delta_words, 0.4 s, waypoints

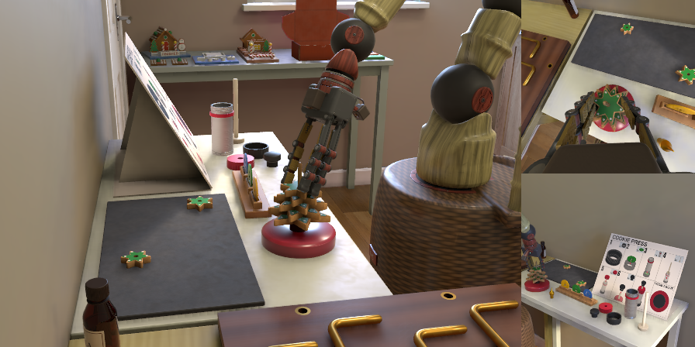R 73 385 1040, -36 87 -34, -55 10 83, 54. Camera 512, 0 34 94, 100 0 0

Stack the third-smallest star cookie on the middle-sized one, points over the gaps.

R down 1 open 11
